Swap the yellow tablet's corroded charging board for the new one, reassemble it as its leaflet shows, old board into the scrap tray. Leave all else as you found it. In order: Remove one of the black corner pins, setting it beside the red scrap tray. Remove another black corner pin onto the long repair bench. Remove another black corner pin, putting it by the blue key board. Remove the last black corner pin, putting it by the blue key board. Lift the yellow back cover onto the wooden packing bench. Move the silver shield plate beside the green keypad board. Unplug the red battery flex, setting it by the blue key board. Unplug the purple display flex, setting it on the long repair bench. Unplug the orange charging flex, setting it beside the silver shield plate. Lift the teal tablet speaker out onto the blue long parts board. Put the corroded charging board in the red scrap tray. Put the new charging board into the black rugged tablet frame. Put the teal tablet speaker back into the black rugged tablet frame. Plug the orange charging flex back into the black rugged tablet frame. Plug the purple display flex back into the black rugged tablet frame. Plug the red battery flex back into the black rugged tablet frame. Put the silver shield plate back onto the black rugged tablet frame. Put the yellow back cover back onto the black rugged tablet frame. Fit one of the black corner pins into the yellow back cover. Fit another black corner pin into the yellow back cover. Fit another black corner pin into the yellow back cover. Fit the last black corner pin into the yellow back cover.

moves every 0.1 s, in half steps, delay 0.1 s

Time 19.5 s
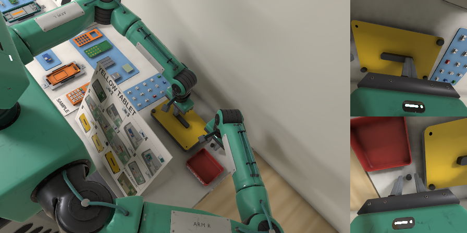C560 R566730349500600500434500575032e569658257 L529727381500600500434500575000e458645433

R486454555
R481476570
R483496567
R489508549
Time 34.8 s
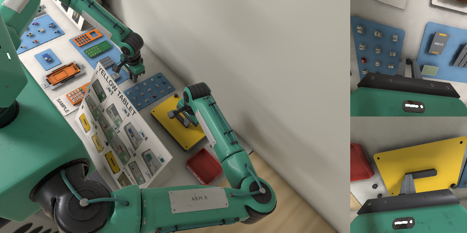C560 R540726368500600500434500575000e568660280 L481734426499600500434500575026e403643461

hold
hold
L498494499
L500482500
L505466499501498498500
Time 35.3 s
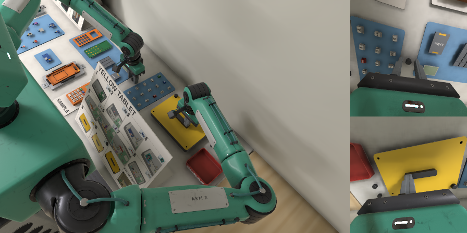C560 R540726368500600500434500575000e568660280 L480733426499600500434500575032e403643461

L522450490
L543446479500500500500
L571464468e572484485
L589486460e596494476
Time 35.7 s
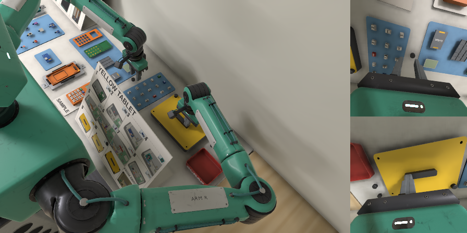C560 R540726368500600500434500575000e568660280 L490723422500600500433500574032e411639460

L597498456e599506471
L597500456e595512466
L596500457e594514461
L593498458e590512456
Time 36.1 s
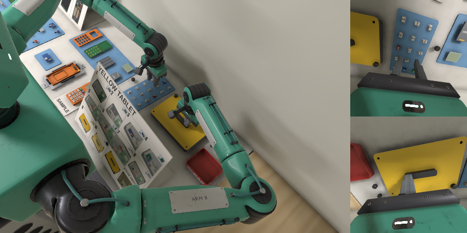C560 R540726368500600500434500575000e568660280 L508723414500600500433500574032e432641452

L588498459e581512455
L577502465e571514456
L557508476e551512465
L532514486e530512478
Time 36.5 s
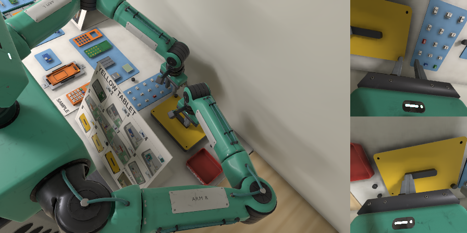C560 R540726368500600500434500575000e568660280 L527723405500600500433499574032e447643443

L512510496
hold
hold
hold
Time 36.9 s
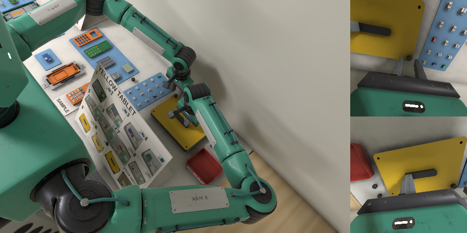C560 R540726368500600500434500575000e568660280 L529724404500600501433500574032e449643442

hold
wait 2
L499514502
L499526502
L499526502
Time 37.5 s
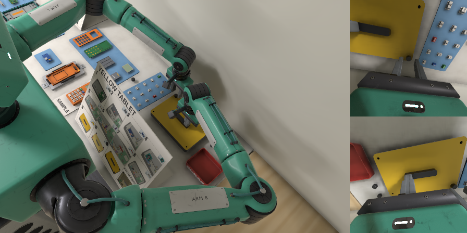C560 R540726368500600500434500575000e568660280 L529727404500600500433500574032e449645442

L500514500498500499500
L500508500
hold
hold
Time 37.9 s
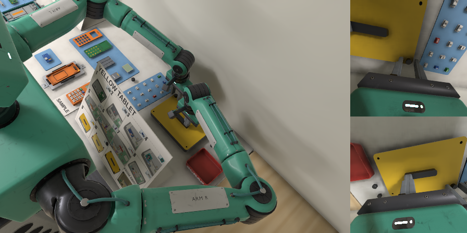C560 R540726368500600500434500575000e568660280 L529730405500600500433500574032e449647441

L498498499500500500468
hold
hold
hold
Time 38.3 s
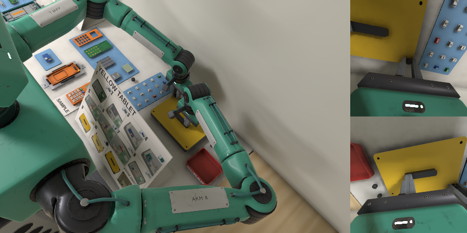C560 R540726368500600500434500575000e568660280 L529730404500600500433500575016e449647441

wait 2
L499494502
L499488502
L499480502
L499476502
R498512499 L499482502
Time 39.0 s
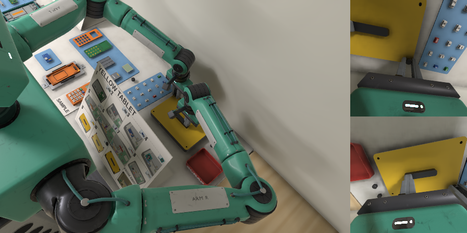C560 R540726368500600500434500575000e568660280 L529727405500600499433501574016e448645442

hold
R498514499 L498500499
hold
hold
hold
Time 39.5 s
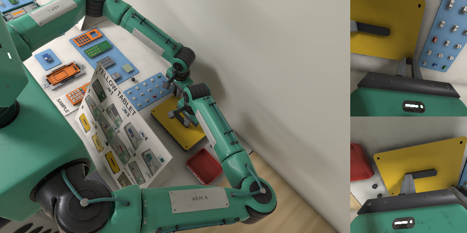C560 R540726368500600500434500575000e568660280 L529726405500600500433500574016e448645442

R498500499 L499484502
R495486501500500500540 L495468504e497480505
R481478516500500500540e501496505 L473466518e475476518
R468476530500500500540e494496541 L444476534e452482529
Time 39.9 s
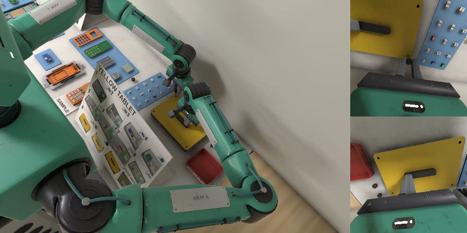C560 R539724369500600501434499575019e568659281 L527721406500600500433500575016e446641444

R468492530497500501540 L427488552e436490541
R478504522498500499540 L418498558e426492542
R489506510500500500540 L418500558e420496540
R496502502500500500529 L418498558e417498536
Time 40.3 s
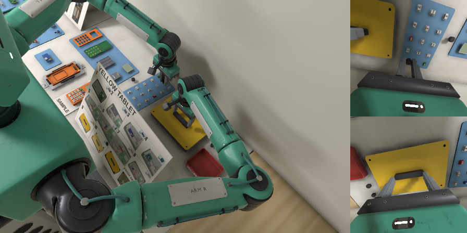C560 R534724374500600499434500575098e567660288 L511720418501600500433501574016e429639453

L417498557
L419502556
L430512551
L444524539
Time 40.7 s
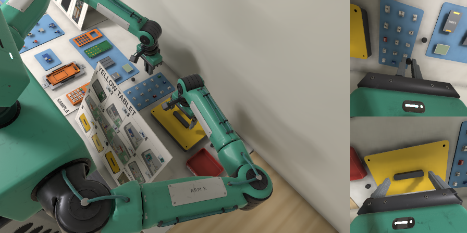C560 R534724374500600499434500575108e567660288 L493722431501600499433501575016e410639460

L466540522e475516506
L489550507502500501500e504522500
L497546501e515520498
R499500497 L499536497
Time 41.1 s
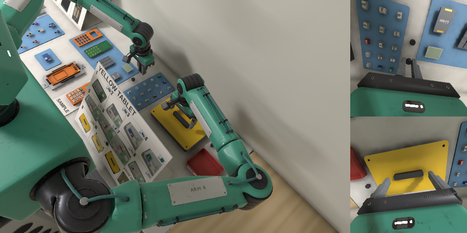C560 R534724374500600499434500575108e567660288 L490732434500600500433500575016e408643460

L499520497
L498514499
hold
hold
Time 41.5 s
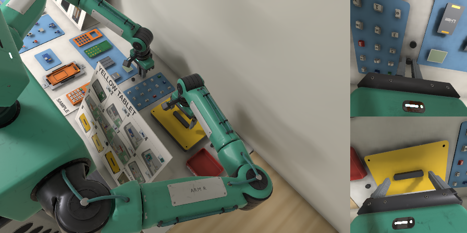C560 R534724374500600499434500575108e567660288 L490734433500600500433500575016e408645460

hold
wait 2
R501500498
hold
hold
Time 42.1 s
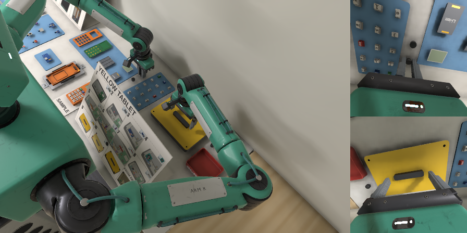C560 R534724374500600499434500575108e567660288 L490734433500600500433500575016e408645460

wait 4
R498510499
R498522499
R498520499
R500512500
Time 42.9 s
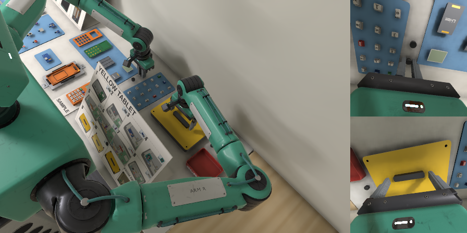C560 R534727374500600499434500575108e566662288 L490734433500600500433500575016e408645460

hold
R498502499
R498500499503500499460
R499498497503500499460
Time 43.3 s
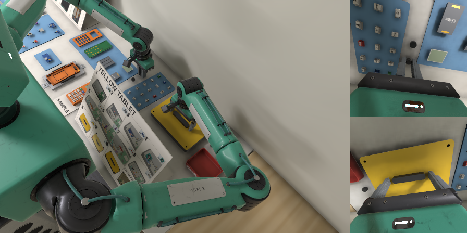C560 R534728374500600500434500575107e566662288 L490734433500600500433500575016e408645460

R499498497500500500460
R498498499500500500490
R498498499500500500490 L498504499
R500498500500500500490
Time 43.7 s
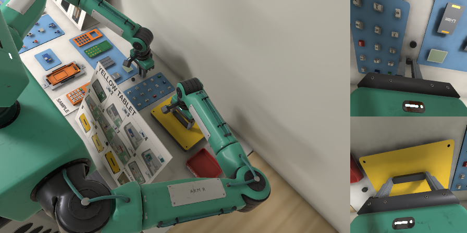C560 R534728374500600500434500575089e566662287 L490734434500600500433500575016e408645460

hold
R498498499
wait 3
L498498499
hold
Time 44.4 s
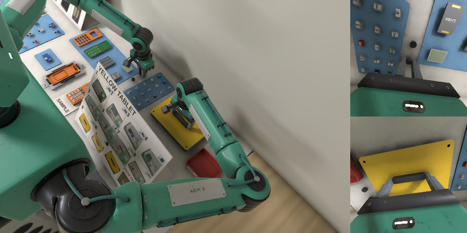C560 R534728374500600500434500575089e566662287 L490734434500600500433500575016e408645460

hold
hold
R499478497 L499498497500500500516
R504462493 L499496497
R522460471 L499484497
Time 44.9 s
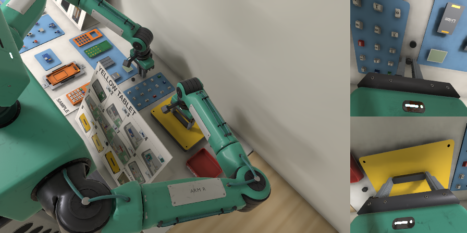C560 R534726374500600500434500575089e567661287 L490734433500600500433500575032e408644460

R544470447 L500468496500502500500
R561482427 L506452487500506500500
R568492417e508484409 L513448475500512500484
R570498414e503486406 L521462466500522500500
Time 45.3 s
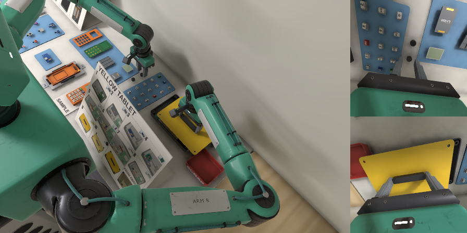C560 R545721362500600501434500575089e569657269 L491727432500600500436500577030e408641460

R569498416e497490407 L524480461500532500500
R569500416e493490411 L528492454500538500500
R569498416e489490418 L528496449500538500500
R571498414e485488416 L529498448500536500500
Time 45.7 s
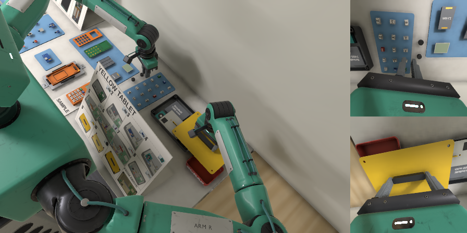C560 R560721344500600500433500575089e568654249 L497723423500600500456500590016e417640458

R568498415e482488421 L529498448501536498500
R570498416e480490429 L529498448501538498500
R569496416e478490435 L528498449500538500500
R568498417e479488443 L530498450498536499500
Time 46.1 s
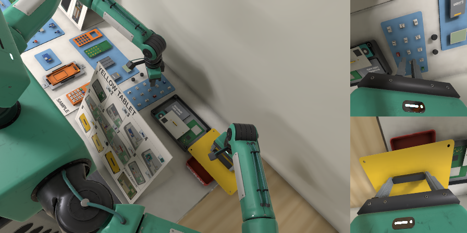C560 R577721323500600501434500575089e563652231 L504723410500600500486499599016e428640454

R568498418 L528500449498536499500
R569496416 L528498449500536500500
R566498418 L528498449500536500500e549500473
R564502422e484494469 L528500449500538500500
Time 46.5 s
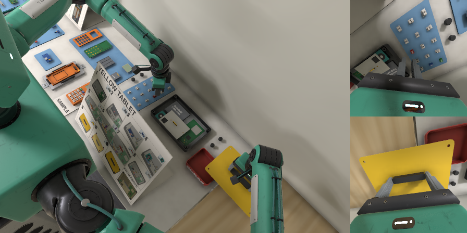C560 R591721307500600501433499575089e557650219 L510723401500600500510500599016e438640449

R556510431 L530498450500538500500
R536528456 L530496450499536497500
R516550477 L527500448498538499500
R504548493 L528498449500536500500
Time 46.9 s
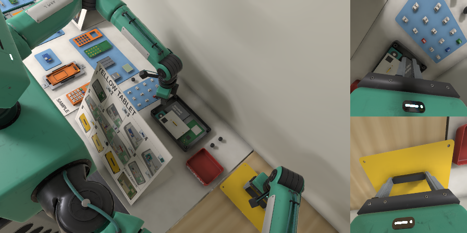C560 R601726295500600501434499575089e555650216 L517723389500600500538500593016e448641442

R499538497 L528498449500536500500
R496524500 L528498449499538497500
R496512500 L527500451499538497500
R497504501 L525502454500534500500
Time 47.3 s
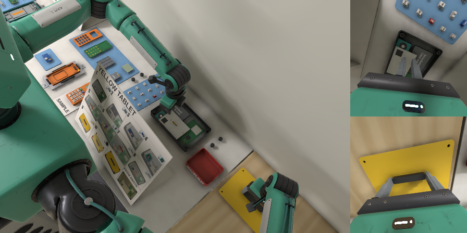C560 R602734294500600500434500575089e555652217 L524723378500600500562500578016e456643435

L521506461500530500500e534504467
L514518476500518500500
L506528490
L499522497
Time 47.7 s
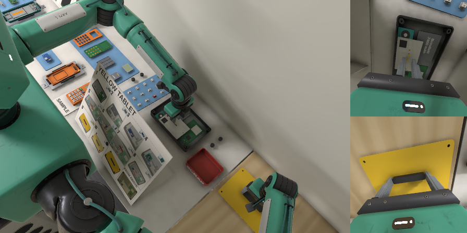C560 R602734294500600500434500575089e556652217 L528726372499600500575500566016e462645430

L498506499499500497500
hold
hold
hold
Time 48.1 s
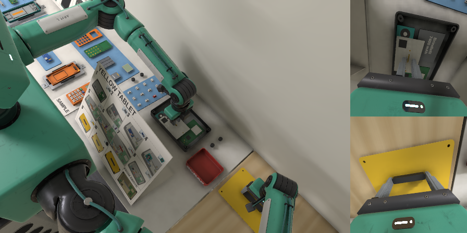C560 R602734294500600500434500575089e556652217 L528728371500600500575500566016e462646430

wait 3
L497510501
L497522501
L498522499
L498512499
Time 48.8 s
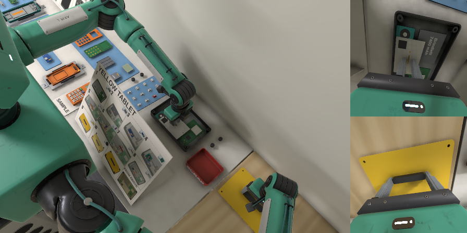C560 R602734294500600500434500575089e556652217 L528731371500600500575500566016e462648429

L498504499
hold
L497500501500500500484
hold
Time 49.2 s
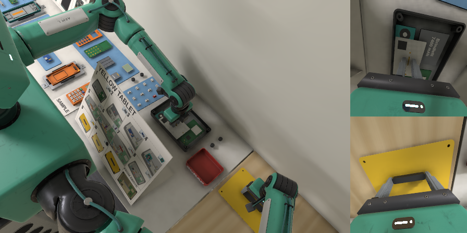C560 R602734294500600500434500575089e556652217 L528732371500600500575500566012e462649429

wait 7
R497498501
hold
hold
hold
R497496501
hold
hold
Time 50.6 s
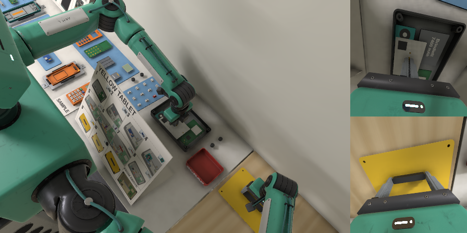C560 R602734294500600500434500575089e556652217 L528732371500600500575500566002e462649429

hold
R498498499500500500519 L497478501
R498494499 L495460504
R496482500 L483452525
R493468503 L467456550
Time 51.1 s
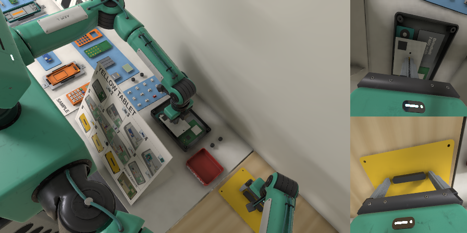C560 R602733294500600500434500575108e555652217 L527726373500600500575500566002e460645432

R482450517502500504500e500498500 L455470578e443478552
R467442536508500507460e504492505 L446490589e435488557
R449462558512500512460 L444498592e427492554
R434482575517500515460 L444500592e425494551
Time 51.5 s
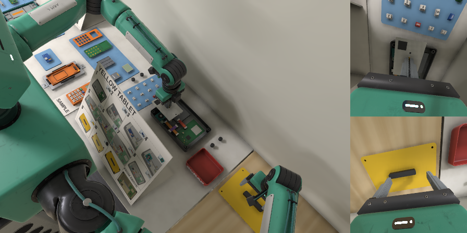C560 R594723304494600507434490574066e556651217 L515722394501600500575500566002e445641445

R427494582520500517460 L445500595e426496544
R426496584520500517460 L443498594e424496541
R425498586519500519462 L443500594e422498537
R425496586519500519500 L442500596e419496533
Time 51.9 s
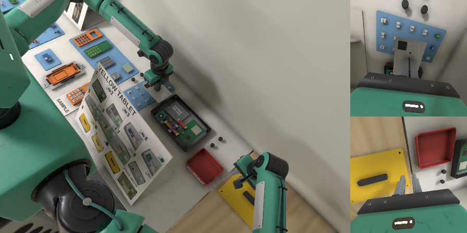C560 R580722320483597519436474572000e559653222 L505722412500600500575500566002e427640454

R426496584518500516500 L442498596
R426494584518502516500 L444496592
R425496581520502517500e515516542 L444498592
R425496581520500517500 L443500594
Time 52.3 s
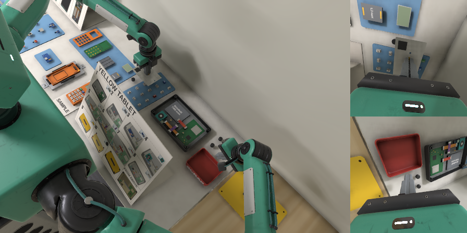C560 R564722338471590533441456568000e562657230 L493722433500600500575500566002e409640460

R426494584520500517500 L442500596
R427496582518500516500 L443500594e432500508
R433496576518500516500 L443498594e439496505
R442500565517500515500 L444498592e442500503
